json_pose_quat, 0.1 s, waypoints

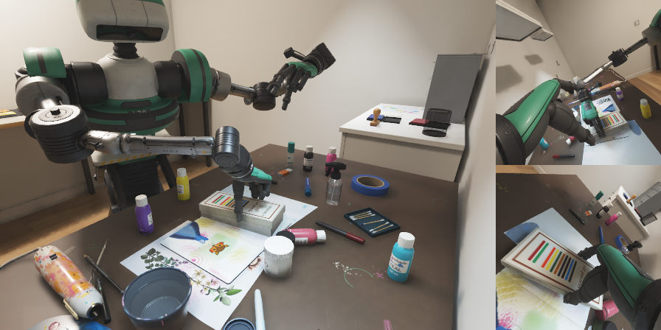R 510 148 45, 3 3 -100, -45 89 1, 86, tips 16 -1 125, 23 100 126, 6 99 126, -10 43 56, -22 41 51. L 435 301 297, 0 -56 -83, -42 75 -51, 96, tips 15 12 123, 24 -106 124, 6 -107 125, -10 -40 66, -21 -39 60. Base. Camera 1008 -202 406, -76 53 -37, 57 82 0
{"right": {"position": [0.510, 0.148, 0.045], "rotation": [0.018, -0.231, 0.973, 0.009], "gripper": 0.086, "thumb": [0.016, -0.001, 0.125], "index": [0.023, 0.100, 0.126], "middle": [0.006, 0.099, 0.126], "ring": [-0.010, 0.043, 0.056], "little": [-0.022, 0.041, 0.051]}, "left": {"position": [0.435, 0.301, 0.297], "rotation": [0.064, 0.204, -0.934, 0.288], "gripper": 0.096, "thumb": [0.015, 0.012, 0.123], "index": [0.024, -0.106, 0.124], "middle": [0.006, -0.107, 0.125], "ring": [-0.010, -0.040, 0.066], "little": [-0.021, -0.039, 0.060]}, "base": [0.000, 0.000, 0.000]}

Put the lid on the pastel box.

{"right": {"position": [0.510, 0.149, 0.039], "rotation": [0.006, -0.231, 0.973, 0.006], "gripper": 0.072, "thumb": [0.015, 0.009, 0.126], "index": [0.024, 0.096, 0.127], "middle": [0.006, 0.093, 0.126], "ring": [-0.010, 0.041, 0.057], "little": [-0.021, 0.041, 0.052]}, "left": {"rotation": [0.064, 0.203, -0.933, 0.291], "thumb": [0.014, 0.011, 0.123], "middle": [0.007, -0.107, 0.125], "ring": [-0.010, -0.041, 0.065]}}
